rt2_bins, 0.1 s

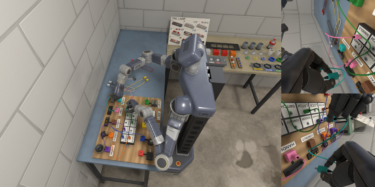R 537 -3 198, 59 4 -81, -30 94 -17, 3, tips 16 33 124, 16 58 126, 7 45 63, -10 43 56, -22 41 51. L 425 83 186, 74 2 -67, -2 100 1, 3, tips 15 -33 124, 16 -56 126, 7 -45 63, -10 -43 56, -22 -41 51. Base. Camera 244 777 1289, 7 -61 -79, -99 -12 0

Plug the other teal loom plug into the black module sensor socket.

0 127 128 128 128 128 128 255 128 128 128 128 128 128 128 128 128 128 128 128 128 128 128 131 134 115 123 129 123 255 128 128 128 128 128 128 128 128 128 128 128 128 128 128 128 128 128 128
